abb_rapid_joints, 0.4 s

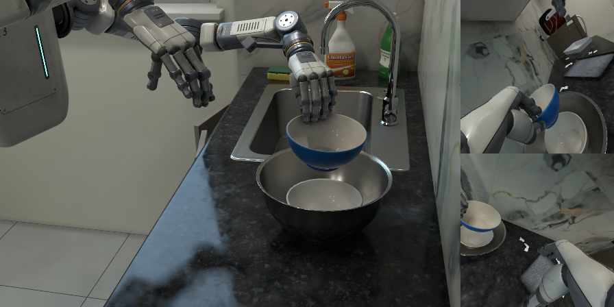R joints 109 12 -85 99 -108 94 -94, 440 53 372, 0 0 -100, 100 0 0, 96, tips 15 -12 123, 21 106 124, 4 106 125, -13 107 122, -28 104 102. L joints 34 56 -15 68 106 -66 -62, 529 336 229, 29 -28 -92, -66 64 -40, 0, tips 17 -36 123, 22 -51 125, 5 -50 125, -12 -52 123, -27 -52 109. Torso joints 708. Camera 1013 -584 694, -53 71 -46, 82 57 -6
T_ROB_R: MoveAbsJ [108.5,11.6,-84.9,99.3,-107.7,94.1,-93.6], vmax, fine, tool0;
T_ROB_R: g_MoveTo 96.0;
T_ROB_R: Set_thumb [14.9,-12.0,123.1];
T_ROB_R: Set_index [21.1,105.6,124.2];
T_ROB_R: Set_middle [3.9,106.3,125.3];
T_ROB_R: Set_ring [-12.6,106.7,121.6];
T_ROB_R: Set_little [-28.2,104.3,102.2];
T_ROB_L: MoveAbsJ [34.3,56.0,-14.5,68.4,105.8,-65.7,-61.6], vmax, fine, tool0;
T_ROB_L: g_MoveTo 0.0;
T_ROB_L: Set_thumb [17.0,-36.0,123.0];
T_ROB_L: Set_index [21.6,-51.3,124.9];
T_ROB_L: Set_middle [5.5,-49.6,124.6];
T_ROB_L: Set_ring [-12.5,-51.6,122.9];
T_ROB_L: Set_little [-27.3,-52.2,109.0];
Set_torso [707.9];

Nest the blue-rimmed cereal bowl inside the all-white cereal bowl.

T_ROB_R: MoveAbsJ [108.5,11.6,-84.8,99.4,-107.7,94.2,-93.6], vmax, fine, tool0;
T_ROB_L: MoveAbsJ [33.6,51.1,-16.2,61.1,103.3,-64.4,-68.5], vmax, fine, tool0;
T_ROB_L: Set_thumb [19.5,-64.7,109.2];
T_ROB_L: Set_index [19.0,-34.0,116.3];
T_ROB_L: Set_middle [5.1,-41.1,119.4];
T_ROB_L: Set_ring [-11.5,-45.6,120.2];
